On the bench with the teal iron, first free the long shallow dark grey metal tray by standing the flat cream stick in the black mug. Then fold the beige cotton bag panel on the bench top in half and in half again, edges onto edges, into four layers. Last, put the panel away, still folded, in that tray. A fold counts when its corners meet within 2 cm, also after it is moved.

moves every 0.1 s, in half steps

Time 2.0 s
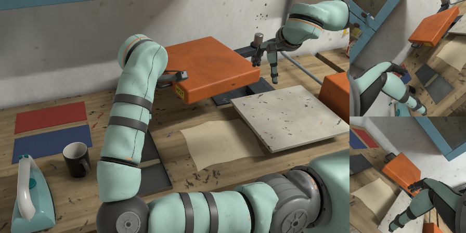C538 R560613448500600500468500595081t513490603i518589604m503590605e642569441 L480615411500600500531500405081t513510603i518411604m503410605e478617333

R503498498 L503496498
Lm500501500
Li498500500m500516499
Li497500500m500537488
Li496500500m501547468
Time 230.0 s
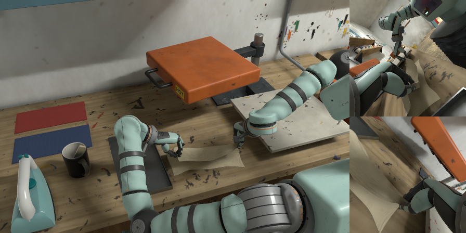C538 R552693460499600503475496597000t513529605i519539604m504540605e622616461 L499690445529595509409531471000t513468604i518455605m503455605e481684374

R511532460503506501500 L507540481498506501500e514526489
R511530468503506501500 L507534484
R506516482 L505518490500502500500
R502504492
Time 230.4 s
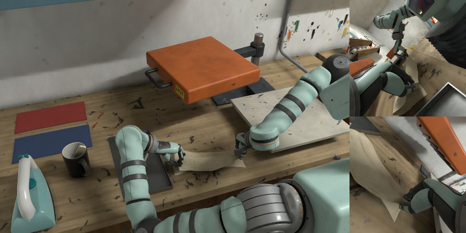C538 R553698454498600505478494597000t513529605i519539604m504540605e617618459 L500697442530595509409531473000t513468604i518455605m503455605e484689371

R503498498
hold
hold
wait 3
R505488511496502500500 L500496500
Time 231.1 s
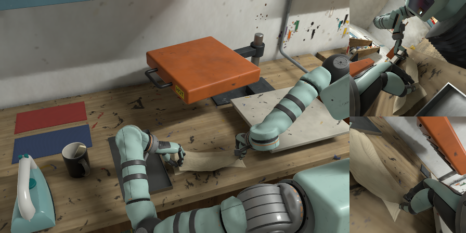C538 R554698454498600505478495597000t513529605i519539604m504540605e617619459 L500696442530595508409531473000t513468604i518455605m503455605e484689371

R507484524492506498500 L498496501
R510494527493506497500 L500502500
R509504523 L500510500
R505512516498500501500 L500512500
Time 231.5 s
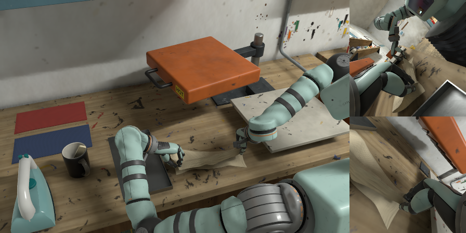C538 R555697459500600501482499598000t513529605i519539604m504540605e621619461 L500697443530595508409531474001t513468604i518455605m503455605e484689371

R504514510498500501500 L502512499
R503508505 L502506499
L502500499
hold
hold
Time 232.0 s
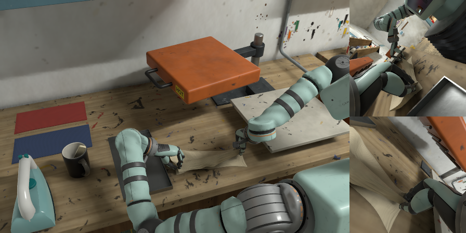C538 R555700461500600500482500598000t513529605i519539604m504540605e621621462 L499700443530595508409531474001t513468604i518456605m503454606e484690371

R503500498m500497498
R503504498t501506498i499502500m499504500
R502504499t500492500i500517502m499513500
R503502501t500483500i500525502m500528501
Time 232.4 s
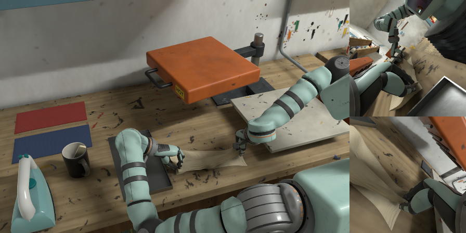C538 R555701461500600500482500598003t513528604i518543606m503544605e621621462 L499700443530595508409531474001t513468604i518456605m503454606e484690371

R507500500t500481500i500526500m500523500
R510496501i499517499m500516500
R517494501
R527492502t500498500
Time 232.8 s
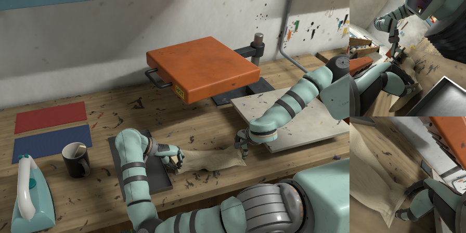C538 R557701462500600500482500598045t512511604i518568606m503568605e623621463 L499700443530595508409531474000t513468604i518456605m503455605e484690371

R532486506500498500500
R529480506500494500500
R520470502502488499500e530490510
R506460499503484501500e528484507
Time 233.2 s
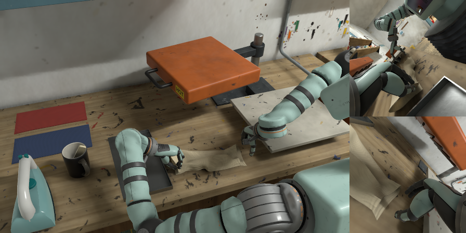C538 R562697463500600500477500597046t512510605i518569606m503569606e629618465 L499700443530595508409531473000t513468604i518456605m503455605e484690371

R502456499501482502500
R501456497500480500500
R501462497502482499500
R502468499503486501500
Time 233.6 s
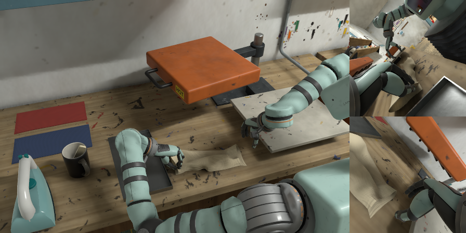C538 R562688463499600501463498593046t512510605i518569606m503569606e634613465 L499700443530595508409531473000t513468604i518456605m503455605e485690371

R502482499
R502492499
hold
hold
hold
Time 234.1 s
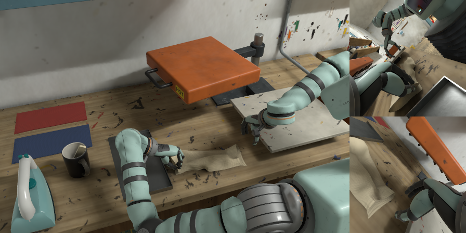C538 R562686463499600502460498592046t512510605i518569606m503569606e636612465 L499700443530595508409531473000t513468604i518456605m503455605e485690371

R488506491507504503500 L503498498499500503500
R472512484512510504500 L504500500
R463516482516514507500 L503502501499500503500
R461522482519514507500 L503504501499500506500
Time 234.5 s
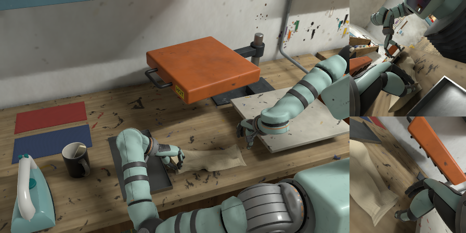C538 R556689461496599510467489594046t512510605i518569606m503569606e626612461 L500701443528596508408529473000t513468604i518456605m503455605e485690372

R465530481516508507500 L504506500499500506500
R472536484515502505500 L506506499499500506500
R481538488512498504500e456524478 L507504500499500506500
R488536491508496505500e463518478 L504504500
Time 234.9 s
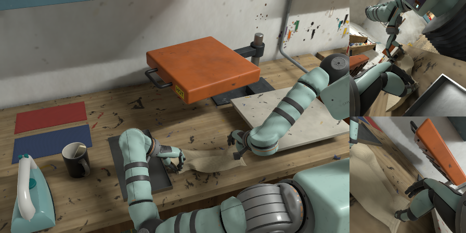C538 R549697458493598521470478593046t512510605i518569606m503569606e613617455 L500703443524597507407525473000t513468604i518456605m503455605e485691372

R494528494504498502500e478512488 L504502500499500503500
R499518498 L502500499
R502508499 L502500499
hold
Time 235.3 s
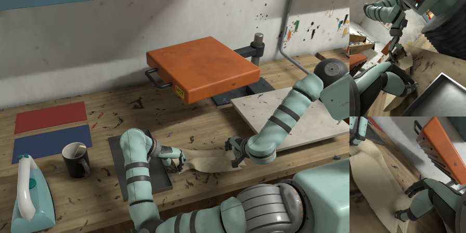C538 R548702457492597523470476592046t512510605i518569606m503569606e610619453 L500704443523597506407524473000t513468604i518455605m503455605e485691372

hold
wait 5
R504498500t501500500
R507500503
R511500507
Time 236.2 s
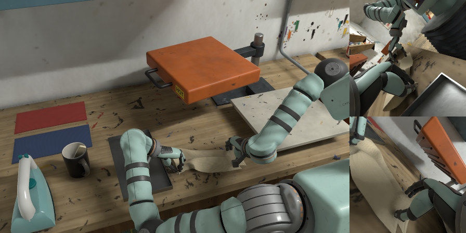C538 R548702458492597522470476592046t514510605i518569606m503569606e611619454 L500704443523597506407524473000t513468604i518455605m503455605e485691372

R513500511
R515500512t499499500
R517500513
R517500513t498499500
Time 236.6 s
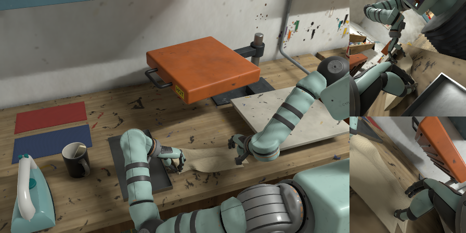C538 R551702461492597522469476592046t515510605i518569606m503569606e613618456 L500704443523597506407524473000t513468604i518455605m503455605e485691372

R516500511e506492501
Rt497499500e501492497 L502498499
Rt496499500
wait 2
Rt496498500
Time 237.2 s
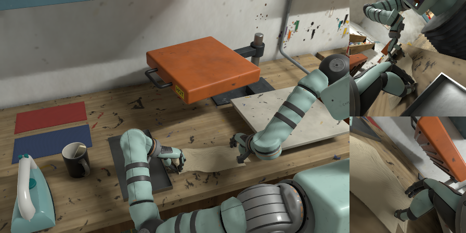C538 R552702462492597522470476592046t514511605i518569606m503569606e614617456 L500704443523597506407524473000t513468604i518455605m503454606e485691372

R502494496
R500484488503500501500
R498480478506500501500
R498484466506500501500t501500500
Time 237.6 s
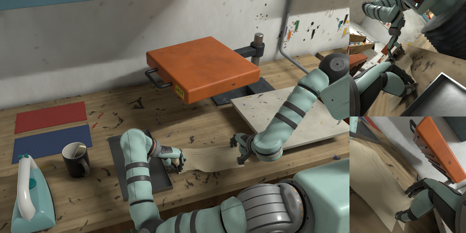C538 R552700458491597525470474592047t510509605i518569606m503569606e613615453 L500704444523597506407524473000t513468604i518455605m503455605e485691372

R498492471504500502500t502501500
R501496486
hold
hold
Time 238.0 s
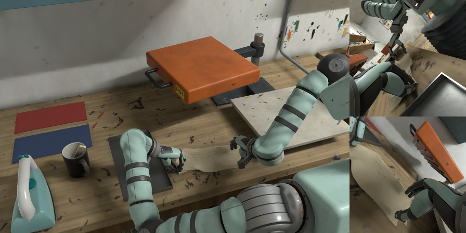C538 R552699456491596526470472591047t512510605i518569606m503569606e610614451 L500704443523597506407524473000t513468604i518455605m503455605e485691372

R504498500497506499500t501497500i500503500m500503500 Lt500493498i499505498m500503499
R506496499493514500500m500504500 Lt501488496i499508497m500505498
R507496500491518501500 Lt502484494i499511495m500506497
R508498502492518498500
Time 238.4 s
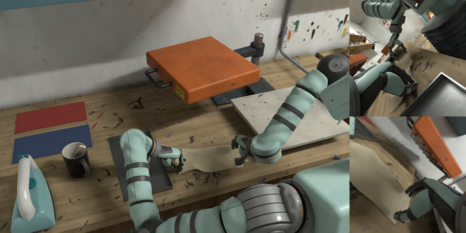C538 R553699456493597522480477595052t513507605i518571606m503572606e611614452 L500704443523597506407524473000t513467604i519456605m503455605e485691372

R510498501492518498500t500499500
R509496499491520501500 L503496498
R509496499491520501500
R510498501490518499500 L502496499t501485494
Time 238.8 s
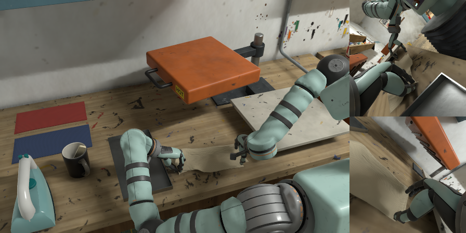C538 R554699456497599515494484599053t513507605i518571606m503572606e611615452 L500704443523597506407524473000t513467604i519456605m503455605e485691372

R510498501490518499500
R510496501490520499500
R510496501490520499500 L503494498
R509498499491518501500
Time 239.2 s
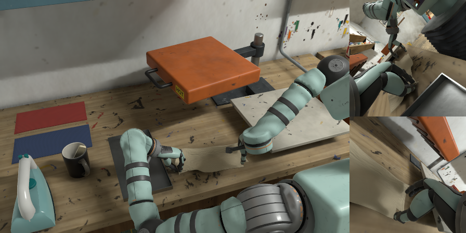C538 R556699456499600509507491599053t513507605i518571606m503572606e612617454 L500704443523597506407524473000t513467604i519456605m503455605e485691372

R507498500493518500500
R509498499492518498500e504516510 L503496501
R507508500493514500500e501520509
R507518500496508500500e497522507 L502494499
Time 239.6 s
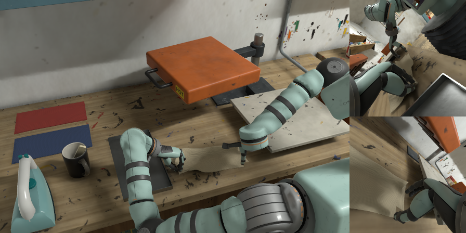C538 R557700456500600503520497598053t513507605i518571606m503572606e612619455 L500703444523597506407524473000t513467604i519456605m503455605e485691372

R503520498 L503494498
R502516499 L502492499
R502508499
hold
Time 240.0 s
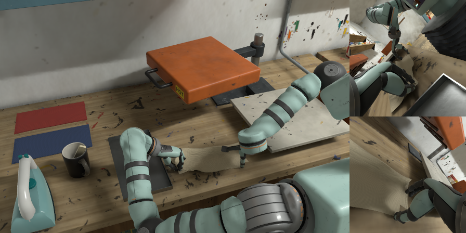C538 R557704456500600502521498598053t513507605i518571606m503572606e611622456 L500703444523597506407524473000t513467604i519456605m503455605e485690372

Ri500501500 L503496498
hold
hold
R504498500500496500500t500502500i500498500m500497500 L504496500
R506498501500492500500t500505500i500496500m500495500 L506496499
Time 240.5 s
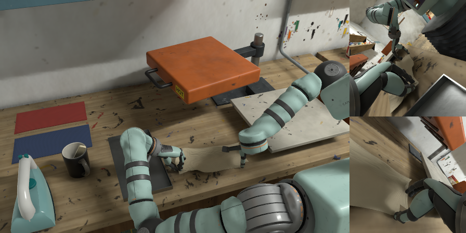C538 R557704456500600502520498598053t513507605i518572606m503572606e612622456 L500703444523597506407524473000t513467604i519456605m503455605e485690372

R508498505501486502500m500495500 L509496499
R510498505501480502500t500505500i500496500m500495500 L512496500
R510500505500476500500t500504500i500496500m500495500 L513496499
R508498505500472500500t499504500i500495500 L513496499
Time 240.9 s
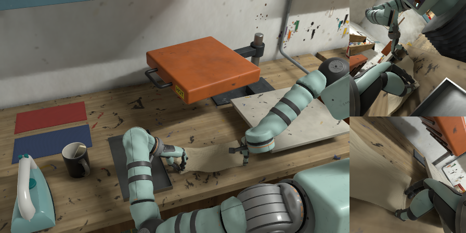C538 R559704457499600502506498600042t513512605i518567606m503565606e615621458 L502703444523597506407524473000t513467604i519456605m503455605e485691372

R509498504500472500500t500505499i500497499m500498499 L512496500
R508498505502474499500t500512499i500492499m500496499 L509496499
R507498503500482500500t501516497i500490498m500494498 L506496499
R506498501500488500500t500512498 L506498499
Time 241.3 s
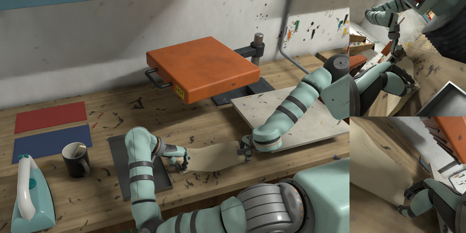C538 R560704458499600502487498599025t514522604i518559605m503561604e619620460 L504702444523597506407524473000t513467604i519456605m503455605e486691372

Rt500505499m500496500
Rt499499501i500499501m500497501
Rt499497501i500501501
Rt499497501
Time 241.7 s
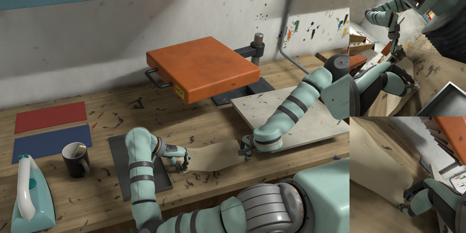C538 R560704458500600502484498599018t513526603i518555605m503556605e620619461 L504703444523597506407524473000t513467604i519456605m503455605e486692372

Rm500498500
hold
Rt500498500m500499500
R502496499t500496501i500503501m500503501 Lt501491497i498504498m501501499
R502494499t500492501i500507501m500508501 Lt500503500i499494500m501493500
R502492499t500490501i500509501m500510501 Lt500511501i499488500m501488500
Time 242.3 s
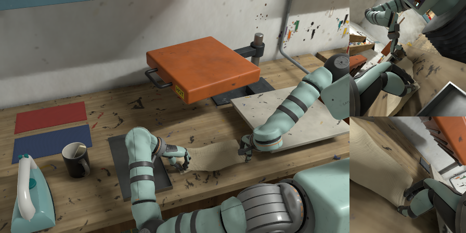C538 R560704458500600502485498599028t513519604i518560605m503559606e620619461 L504703444523597506407524473003t513467604i518453605m503452605e486692372

R503488498i500507500m500508500 L502494499t500513501i499488500m500488500
R503472498 L501492497m500492500e501504506
R498456497500498500500 L501488497m500497500
R478452490501494502500 L502482499499500506500t500501500i500499500
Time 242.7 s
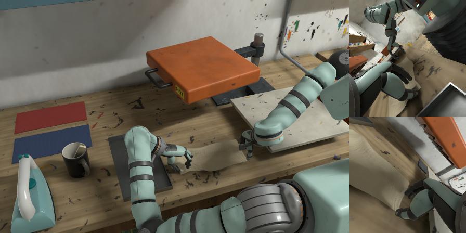C538 R560699458500600502484498599039t513514605i518565605m503565605e621616460 L504702444523597506407524473024t513479605i518442605m504442605e486692372

R458452486501492502500 L502474499497500511500
R455462483502490499500 L505468504497500514500
R460474485503490501500 L507464512496500517500
R479484492 L515460528496500517500
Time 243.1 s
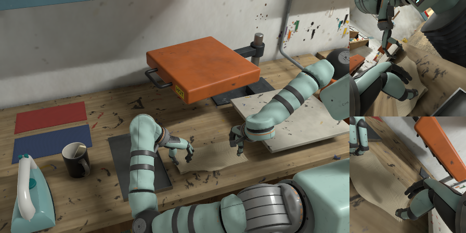C538 R549691455499600504477496597040t513513605i518565605m503566605e617612456 L504695446511599503405511473024t513479605i518442605m504442605e482686375

R496494498 L523458542497500514500
L522464540497500511500
L517472527498500508500
L510482513
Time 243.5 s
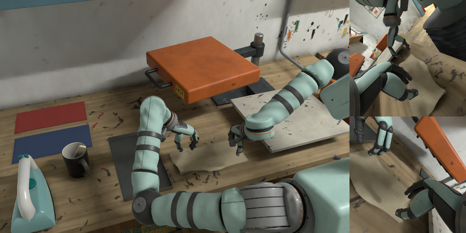C538 R549691455499600504477496597040t513513605i518565605m503566605e617612455 L508688454503600501404503472024t513479605i518442605m504442605e481678385

hold
L501496497500500500500
R502496499
R504496500 L507498500t500503500i500498500m500498500
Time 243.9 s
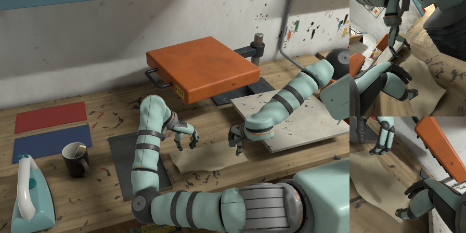C538 R549690455499600504477496597040t513513605i518565605m503566605e617612455 L507688454503600501404503472024t513479605i518442605m504442605e481678386

R513496494500494500500 L524506513t500508500i500492500m500492500e517516520
R524494485500486500500 L543512525501500502500t500513500i500487500m500487500e525522534
R532494480500480500500 L558516533499502503500t500517500i500484500m500484500e530520541
R538494477500478500500 L561518535499502503500e533522543
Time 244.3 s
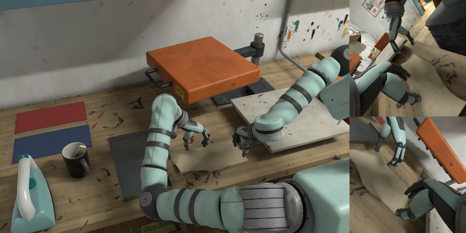C538 R554690452498600504465496594040t513513605i518565605m503566605e620610457 L517692460502600500404502473053t513493605i518427606m504427605e486681392

R539492476500476500500 L556522534
R536492475500476500500 L547524527501502502500
R530492479499482498500 L532526518
R521494485499488498500 L515528509
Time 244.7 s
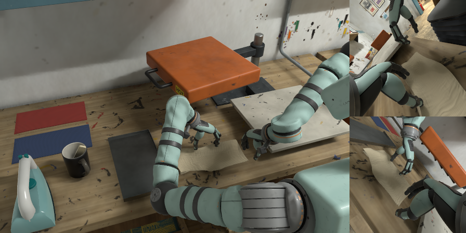C538 R561689447498600503451496587040t513513605i518565605m503566605e627607459 L526698465501600500403501474062t513498605i518424605m503424605e492686398

R513496490500492500500 L504522507
L501516509
L501514509
L501514509
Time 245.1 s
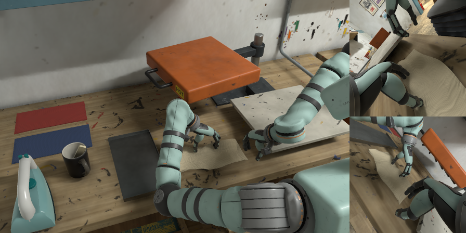C538 R562689447498600503449496586040t513513605i518565605m503566605e628607459 L526702468501600500403501474062t513498605i518424605m504424605e495688399

L500512507
L500512504t499499500
L501508502
hold
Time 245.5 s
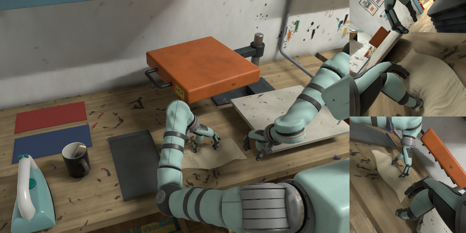C538 R562689446498600503449496586040t513513605i518565605m503566605e628607459 L525704468501600500403501474063t514499605i518424605m504424605e496689399

hold
Lm499499501
Lt498498500
R501498502
Lt498497500
R501498502
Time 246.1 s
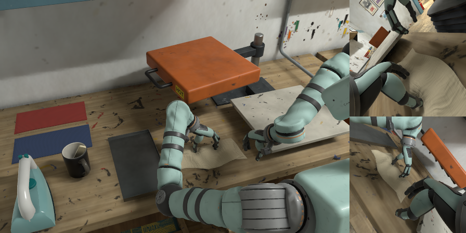C538 R562689447498600503449496586040t513513605i518565605m503566605e628607460 L525704469501600501403501474063t513499605i518424605m504424605e496689399

Lt498497499m499499500
hold
R503496501 Lt498497500
Lm500499501
hold
L502496499e506504506
L502482499m500498501
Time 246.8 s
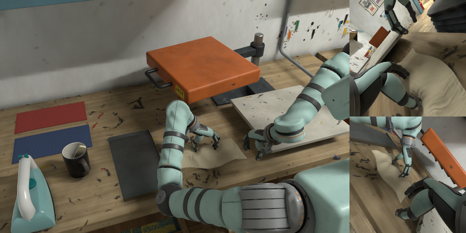C538 R562689447498600503449496586040t513513605i518565605m503566605e629607460 L525704469501600500403501474061t512497604i518424605m503423605e496690400

L504466500500502500500
L507454500500506500500t501501500m500501500
L509462499500506500500t501502500m500501499
hold
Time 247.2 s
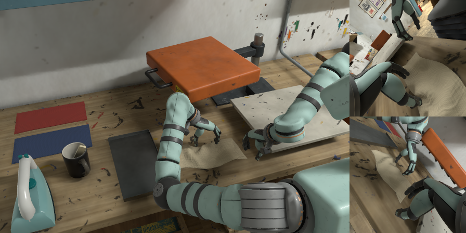C538 R562689447498600503449496586040t513513605i518565605m503566605e629607460 L526697469501600500403501477061t512497604i518424605m503423606e494685402

L502494499
hold
R502498499
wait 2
Lt500494500i500505500m500505500
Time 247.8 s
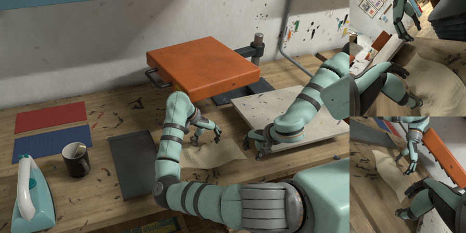C538 R562689447498600503449496586040t513513605i518565605m503566605e629607460 L526696469502600500403502477062t512498604i518424605m503423605e494684402

hold
Li500505500m500505500
Lt500495500i500505500m500505500
Lt500495500i500505500m500505500
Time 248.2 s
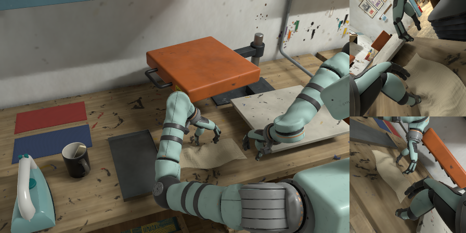C538 R562689447498600503449496586040t513513605i518565605m503566605e629607460 L526696469502600500403502477051t512492604i518429605m503428605e494684402

Lt500495500i500505500m500505500
Lt500496500i500505500m500505500
Lt500496500i500505500m500505500
Lt500496500i500505500m500505500
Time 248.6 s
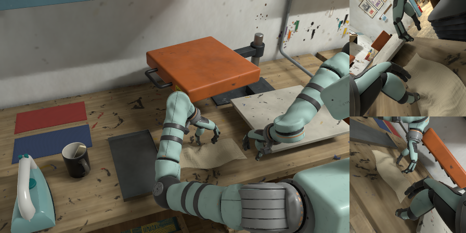C538 R562689447498600503449496586040t513513605i518565605m503566605e629607460 L526696469502600500403502477038t512486604i518436605m503435605e494684402

Lt500496500i500505500m500505500
Lt500496500i500505500m500505500
Lt500496500i500505500m500505500
Lt500496500i500505500m500505500
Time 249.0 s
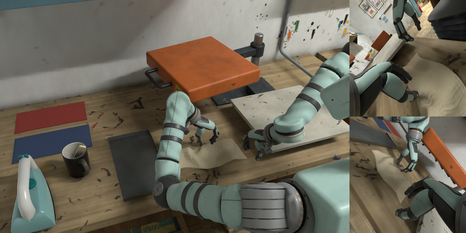C538 R562689447498600503449496586040t513513605i518565605m503566605e629607460 L526696469502600500403502477028t512482604i518442605m504441605e494684402

Lt500496500i500505500m500505500
Lt500496500i500505500m500505500
Lt500496500i500506500m500505500
Lt500496500i500506500m500505500
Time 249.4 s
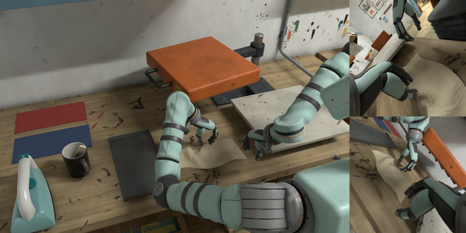C538 R562689447498600503449496586040t513513605i518565605m503566605e629607460 L526696469502600500403502477017t513477604i518448606m504447605e494684402

Lt500496500i500505500m500505500
Lt500495500m500504500
Lt500495500
Lt500495500
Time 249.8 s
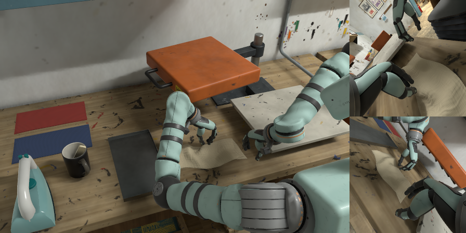C538 R562689447498600503449496586040t513513605i518565605m503566605e629607460 L526696469502600500403502477007t513472605i518453606m504452605e494684402

Lt500498499i500502499
Lt500494498i500504498m500502499
Lt500499500i500499500m500501500
Li500498501m500500501
Lt500501501m500499500
hold
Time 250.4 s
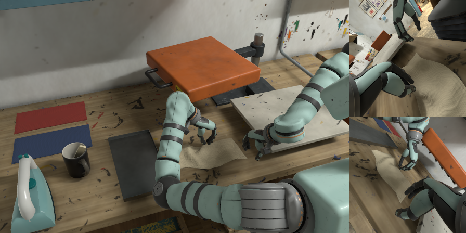C538 R562689447498600503449496586040t513513605i518565605m503566605e629607460 L526696469502600500403502477003t513469604i518453606m504453605e494684402

L503498498
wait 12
Lt500506500i500494499m500494500
Lt500511500i500489499m500489500
Lt500516500i500484500m500484500
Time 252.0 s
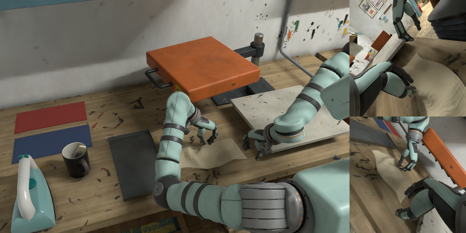C538 R562689447498600503449496586040t513513605i518565605m503566605e629607460 L526697469502600500403502477013t513473604i518448605m504448605e494685402

Lt500518500i500482500m500483500
Lt500519500i500482500m500482500
Lt500515500i500486500m500486500
hold
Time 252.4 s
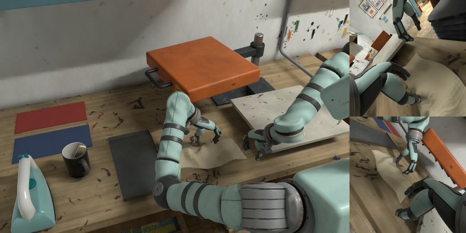C538 R562689447498600503449496586040t513513605i518565605m503566605e629607460 L526697469502600500403502477055t513494605i518427605m503427605e494685402

hold
hold
hold
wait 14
L502504499
